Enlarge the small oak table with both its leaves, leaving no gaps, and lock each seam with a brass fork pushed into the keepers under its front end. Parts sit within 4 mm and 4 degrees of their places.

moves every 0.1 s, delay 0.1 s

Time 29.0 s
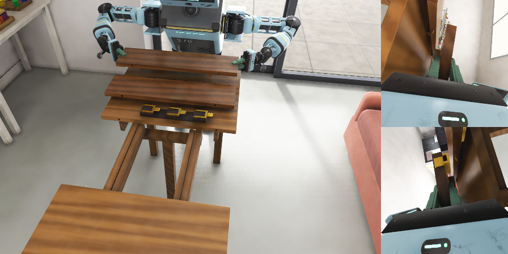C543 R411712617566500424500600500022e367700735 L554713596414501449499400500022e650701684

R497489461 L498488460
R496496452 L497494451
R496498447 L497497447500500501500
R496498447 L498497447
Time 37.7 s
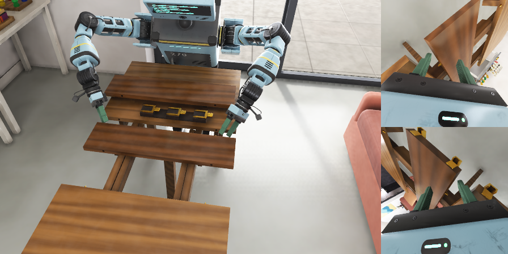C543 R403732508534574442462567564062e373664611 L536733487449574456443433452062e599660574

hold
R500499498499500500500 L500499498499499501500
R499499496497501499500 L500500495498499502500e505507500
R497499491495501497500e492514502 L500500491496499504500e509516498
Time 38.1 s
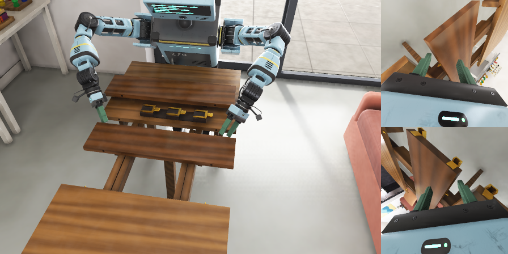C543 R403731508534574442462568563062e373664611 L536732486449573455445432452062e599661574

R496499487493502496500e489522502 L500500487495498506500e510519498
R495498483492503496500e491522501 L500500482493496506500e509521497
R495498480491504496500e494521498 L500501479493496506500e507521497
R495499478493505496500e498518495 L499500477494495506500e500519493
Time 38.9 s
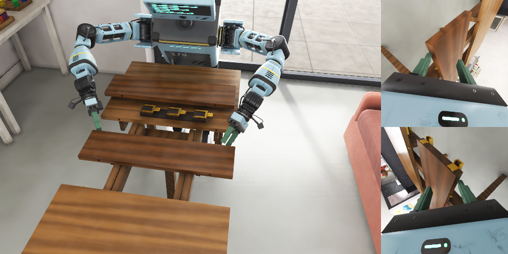C543 R399730493532560426476580555063e370677608 L535733472447560440460420455062e601674569

R495500473497508500500 L498499472497492502500
R494501471497508500500 L497500470497491502500
R493499469497509500500 L497499468497491501500
R493500469498509500500 L496500468497491501500
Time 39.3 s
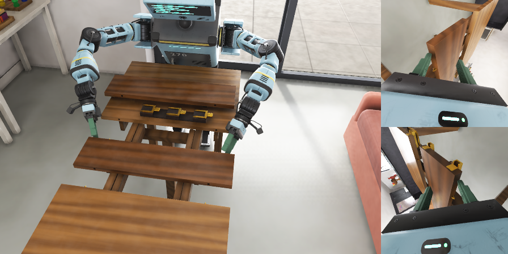C543 R397730482523556421484583554063e377679600 L534733460453557432468418453062e593677564

R494500468497509500500 L497500468497491501500
R494501469497509500500 L498500469498491501500
R494501471498508500500 L498499470498492501500
R495500479498506500500 L497500479498494500500
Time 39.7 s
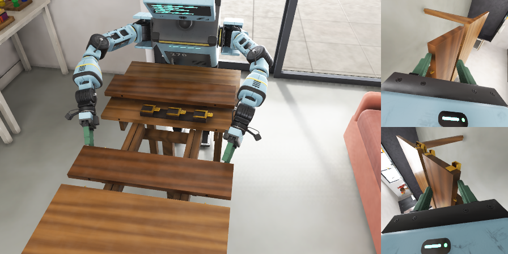C543 R394730469512554417492584553063e387683591 L533732446462554425476416451062e580681559

R498500489498504500500 L498500489498496500500
R500498502 L500497501
R501498511 L502498510e513486505
R501499510 L502499510e512490504
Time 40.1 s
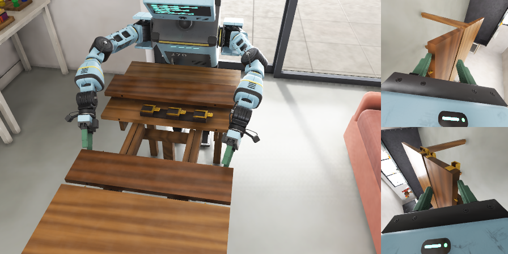C543 R393730466508552415495585552062e392684587 L532732444466553422478415452062e574683557

Le504496501
R500502501
hold
L500499501
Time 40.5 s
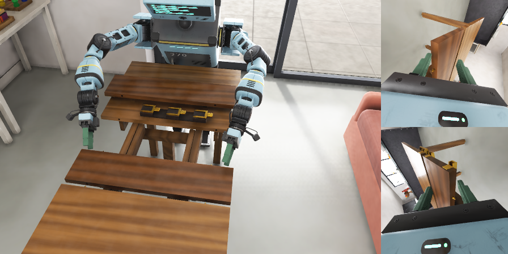C543 R393730468509552415495585552062e390681589 L533732445466553422478415452062e577680558

hold
R500500500501500500471 L500500500501500500471
R499499502501499500500 L502500502501501500500
R497498507501497500500 L505498505501503499500
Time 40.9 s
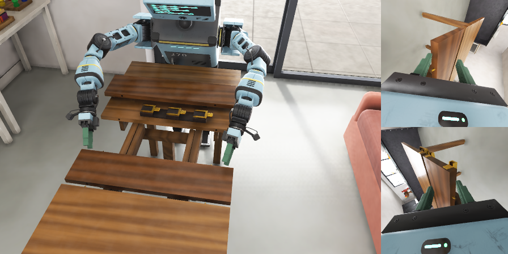C543 R393729468509553416494585553048e390681589 L533731446465553423478415452052e577680558

R491496517504492501500 L513495513503508498500
R487493526507487502500 L520491521506513497500
R485492534507485501500 L525490529506515497500
R487492540505484500500 L524490535505516498500
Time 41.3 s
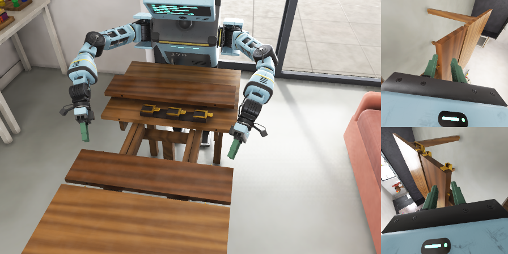C543 R389727477519559421485581557033e382681594 L540729452457559431468419450033e587681561

R489493546502485499500 L521492541502515500500
R494495549498487497500 L516495546499513503500
R497497551496489496500 L513498549497511505500
R499498552495490496500 L512499551496510506500e545509537
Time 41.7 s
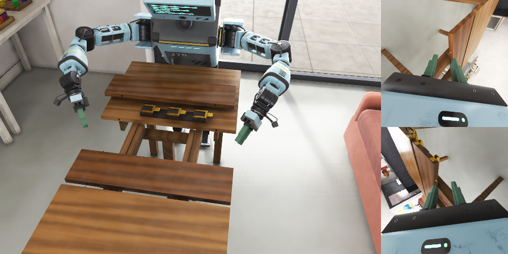C543 R385725497536559427475581553033e367682611 L549726471443559442460419457033e607682572

R500498552494490495500 L512499552496510506500e541510540
R499498553494490495500 L512498553496510506500
R499499553494490495500 L511499552496510506500
R499499554494489495500 L512500552496511506500
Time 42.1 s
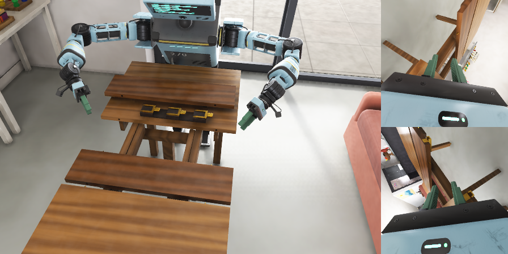C543 R384724520550550429473587542033e355688633 L554725494430550448462413469033e626686589

R499499553494489495500 L512499552496511506500
R499498554494489495500 L512499553496510506500
R499498554495490495500 L512499553496510507500
R499499553495490495500 L512499552496510507500
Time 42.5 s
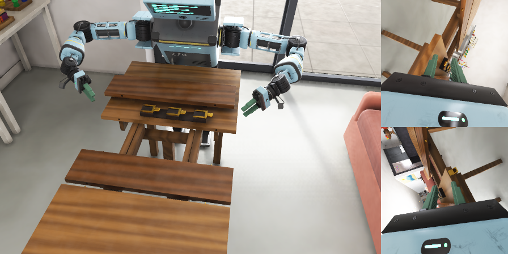C543 R384723544563539433473592529033e351694655 L560724517419540457466408480033e637693608

R501501553494492494500 L511501552496508507500
R504502551494496494500e507507548 L509502551496504507500e509506549
R507504550493502493500e506506527 L506506551496498508500e506510555
R511506548493506493500 L504508549496494509500
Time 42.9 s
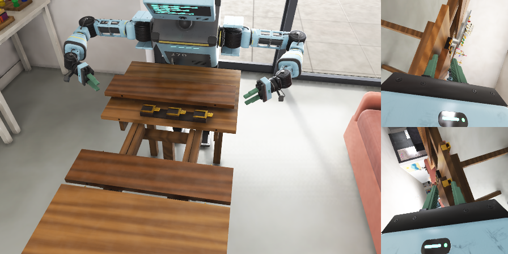C543 R384723567571528436479596518033e353696675 L565724539412528461474404489033e642696629

R511507544494509494500e521516557 L503508544496493508500
R510507537495508494500e523523548 L502508538497493507500
R507504522496504495500 L500504523498495505500
R503503511499502498500 L500503511499497503500
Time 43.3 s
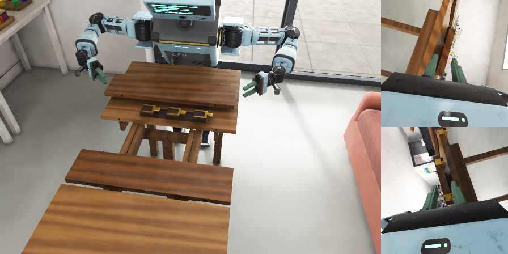C543 R389726584565515426490599511033e362701698 L566727558414515450487401493033e641701653

R501502504500501499500 L500502504
L500501502
R500500501
hold
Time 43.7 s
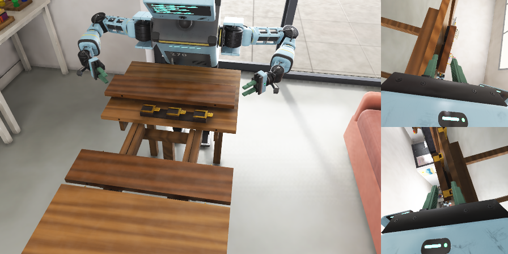C543 R389727586565514425491599510033e364702702 L566728559415513449488401493033e640703658

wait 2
R504500495 L495500497
R508500490 L490500494
R513500484 L483500490
R516499481 L479500487
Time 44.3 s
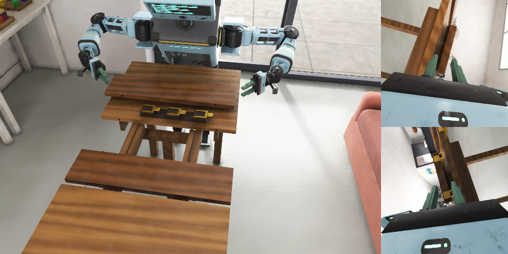C543 R391727584565514425491599510033e363702700 L564728558415513449488401493033e641703656

R517499480499500499500 L478499486
R517500481498500498500 L478500487499501502500
R515500482496500497500 L479500488497501506500e500509473
R514500483493500495500 L481500489495500508500e499511476
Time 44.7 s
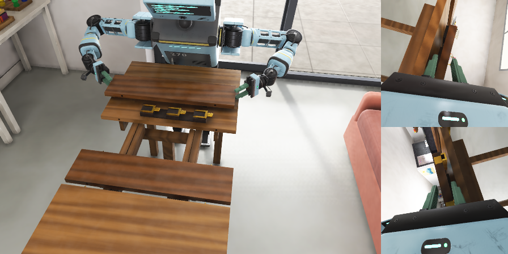C543 R399726575565512425492599509033e359702692 L554728552414512450490401494033e642704644

R511500487494500495500e494505483 L486500492496500506500e499507482
R508500491496500496500e495500487 L490501494497500504500e499502484
Re498500494 Le500499492
R501500499499501499500 L499500499
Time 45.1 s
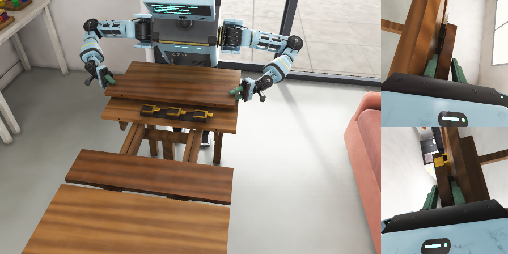C543 R404726569566501425499600501033e356704684 L547728548414501449499400500033e642707635

hold
R500500500500500500500
R499500500500500500467 L500499500500499501467
hold
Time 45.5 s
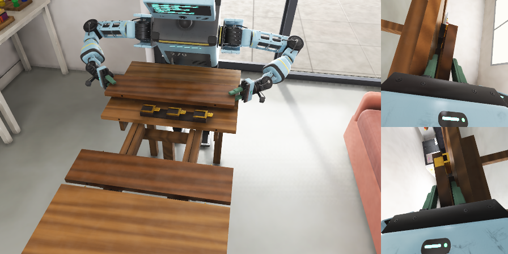C543 R404726569565500424500600500033e356705684 L547728548414501450499400500033e642706634

R500500500
hold
R500499500
R500496500 L499497501
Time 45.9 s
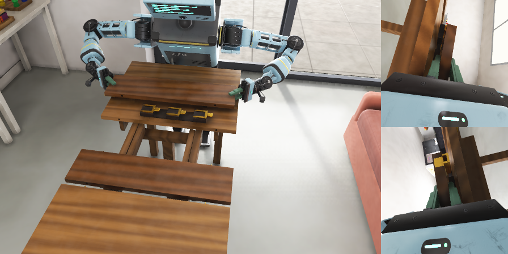C543 R404727569565500424500600500022e356705684 L547727548414500449499400501022e642706634

R500491500e499493500 L499492501
R500481500 L500481500e502490502
R500471499 L500469500e502484501
R500469494 L500466494e501485495
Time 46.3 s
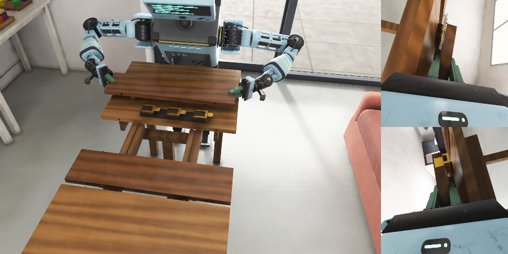C543 R404721569565501424500600501022e356703685 L547723548414501449499400500022e642704634

R499473485499500500500 L499471485
R498483469 L498482469500500501500
R497492456 L497491456
R496498449 L497497449
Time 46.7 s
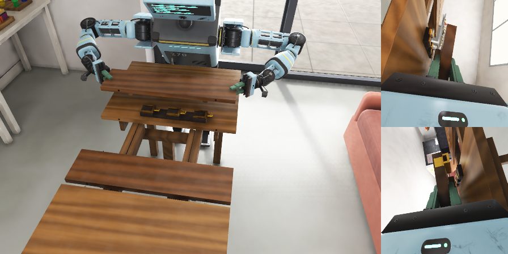C543 R403712559565500424500600500022e354700678 L546714538414501449499400500022e642699628

R496500448 L497498447
R496500448 L497498447
R496499447 L497498446
R496499447 L498498446
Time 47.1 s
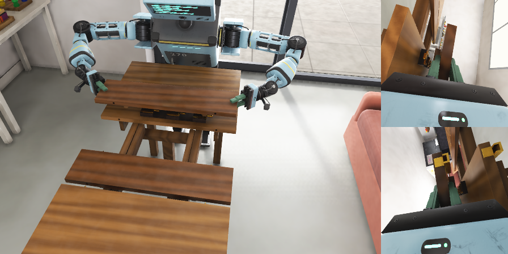C543 R401713535566500424500600500022e351693654 L544714514413501450499400500022e636692606

R496500447 L498497446
R495501448 L498498447
R495503448 L497500447499498501500
R494510450 L497507449
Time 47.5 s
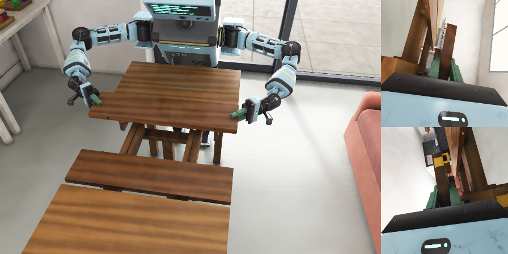C543 R400714512566500425500600500022e356692630 L542715491413501451499400500022e625690587

R493517454 L496515452e462510464
R493523464 L496521462
R494525474 L498522472
R496524487e515514482 L500521485
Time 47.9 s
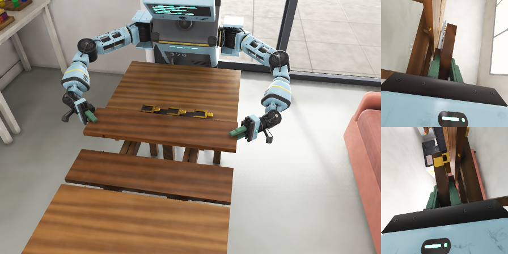C543 R397723494567500426501600500022e367697609 L539724473413501451499400499022e608694571

R498521495 L501519493
R498518499 L502516498
R498516500 L502514499
R498513500 L502511499499497501500
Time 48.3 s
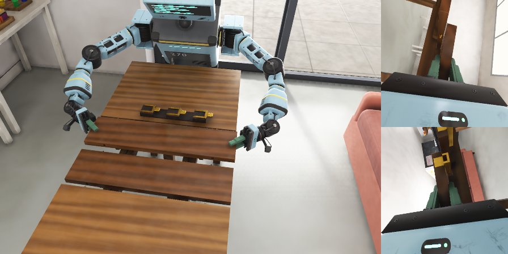C543 R397733491567500426501600500022e373704603 L539734470413501451499400500022e602701567

R498511500 L502509499
R499511501 L503508499500497501500
R500507500 L504505499
hold
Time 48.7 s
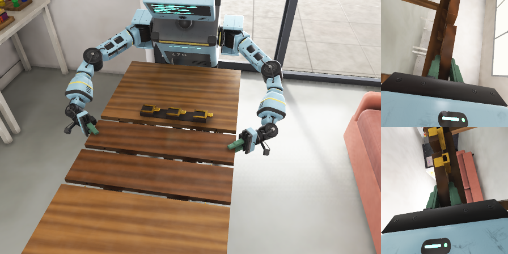C543 R397737491566499425500600499022e374707603 L538739470413501450499400500022e600705567

R500502500
hold
hold
R500503500501501501517 L504500499500499500517
hold
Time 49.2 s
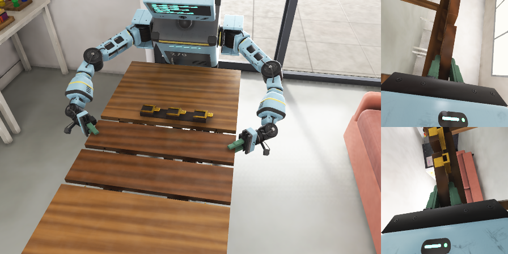C543 R397737491566499425500600499022e374707602 L538739470414500450499400500022e600705567

hold
R500500500500500500500
hold
R497500501 L502501500
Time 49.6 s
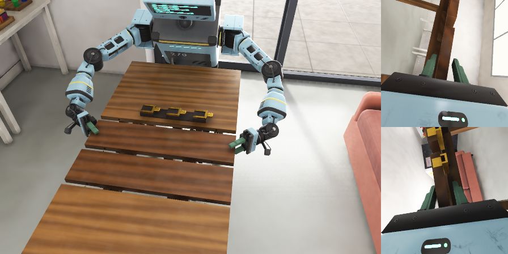C543 R397738491566500424500600500039e374707603 L540738470414500449499400500039e601705567

R493500502 L506501500
R482501507 L515501501
R471502512500501499500 L524500502500501500500
R465506518502502497500 L527497503498503498500
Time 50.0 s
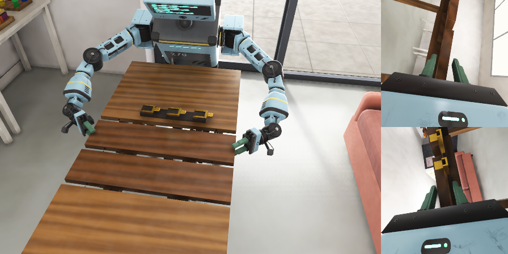C543 R391738494565500424500600500039e373708603 L544739470414500449499400500039e601705568

R464511524503504495500 L525495505495505496500
R466516530504506492500e481503526 L518491509491508493500
R467521534505508490500e480503531 L509488513488511490500
R468520536505508490500 L504485514486513489500
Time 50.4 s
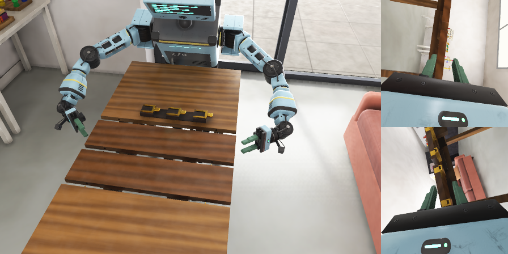C543 R376744505559498420510599505039e367709612 L554736473410503458492401511039e602705568

R467518537505508491500 L502485515485514488500
R465511538504509493500 L502486515484515488500
R465503538504509495500 L502486515485515488500
R464498539504508496500 L502486515485514487500
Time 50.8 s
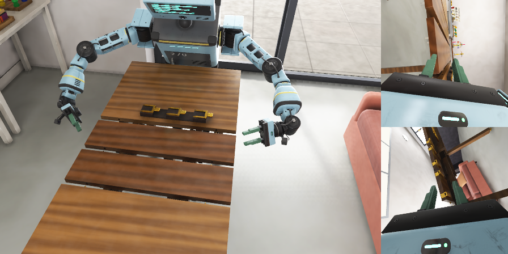C543 R361750522548497412523597509039e359710628 L555730480404512476480409536039e601701567

R465494539503507498500 L503485516485514488500
R466489538503507500500 L501486516486515488500
R468482536503506502500 L495487516488515488500
R471475533503504505500 L486488519491514489500
